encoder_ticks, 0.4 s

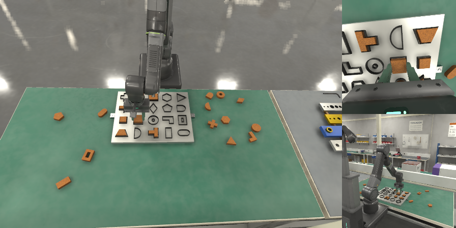R joints 7 32 106 -1 41 -7, 436 -116 45, -1 -1 -100, -1 -100 1, 39. Torso joints 422. Base. Camera 1004 -47 853, -59 9 -80, 6 100 7
2133,2417,3259,2042,2520,1972,39,422,0,0,2048

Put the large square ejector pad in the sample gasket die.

2132,2422,3261,2042,2512,1973,54,421,0,0,2048
